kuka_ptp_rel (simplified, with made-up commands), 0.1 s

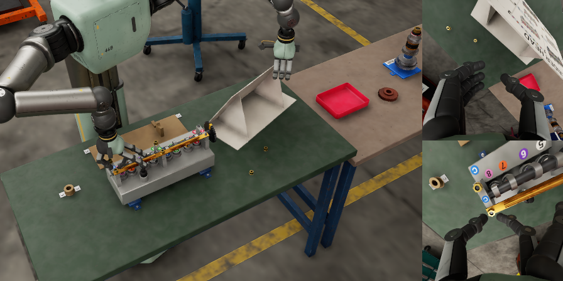R joints 103 58 -114 134 -75 -4 111, 380 -252 180, 1 1 -100, 60 80 1, 15, tips 0 -18 144, 23 103 128, 0 15 146, -23 104 128. L joints 128 51 -131 89 -80 23 69, 559 414 317, 1 -1 -100, -60 80 -1, 28, tips 0 24 145, 23 -22 146, 0 -22 146, -23 -23 147. Torso joints 856. Base. Camera 1395 -801 1438, -49 49 -72, 71 70 0

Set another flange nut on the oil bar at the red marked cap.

R: GRIP(19.6)
R: SET_index({index_x 0.0, index_y -0.2, index_z 1.2})
R: SET_ring({ring_x 0.0, ring_y -1.3, ring_z 1.3})
L: GRIP(28.8)
